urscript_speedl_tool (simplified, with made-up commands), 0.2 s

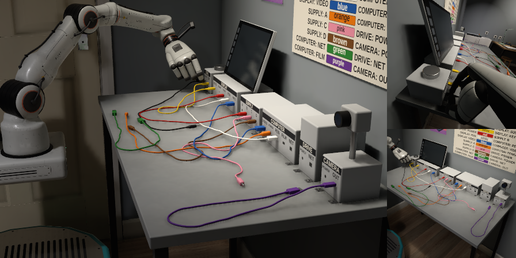R 24 495 2121, 44 90 0, 18 -9 -98, 0, tips 23 54 154, 27 79 157, 9 64 89, -14 62 80, -31 59 72. Base. Camera 1327, 0 31 95, 100 1 0

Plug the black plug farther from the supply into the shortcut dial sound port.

speedl(in_tool([0.017, -0.003, 0.004, 0.00, 0.00, 0.00]), a=5)
rq_move(255)
set_thumb([0.000, 0.000, 0.000])
set_index([0.000, 0.000, 0.000])
set_middle([0.000, 0.000, 0.000])
set_ring([0.000, 0.000, 0.000])
set_little([0.000, 0.000, 0.000])
set_base([0.000, 0.000, 0.00])
